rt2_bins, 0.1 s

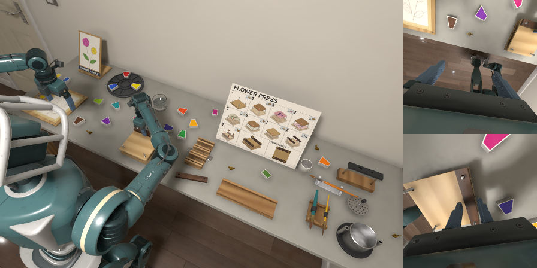R 542 9 71, 0 -1 -100, 100 0 0, 34. L 372 284 289, 0 0 -100, 0 -100 0, 110. Base. Camera -73 -529 1046, 58 23 -78, 42 -91 4

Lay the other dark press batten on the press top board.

0 127 124 144 128 128 129 177 128 128 128 128 128 128 0 128 128 128
